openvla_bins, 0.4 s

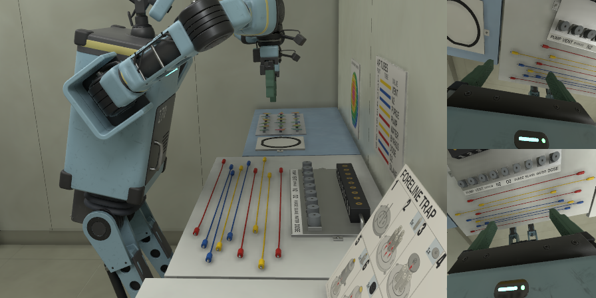R 131 -165 1437, 5 96 26, -11 27 -96, 110. L 180 -192 1871, 5 96 26, -11 27 -96, 110. Base. Camera 570, -5 -96 -26

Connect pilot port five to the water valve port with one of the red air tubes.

129 129 129 135 132 133 162 124 124 134 132 117 127 162 128 128 128
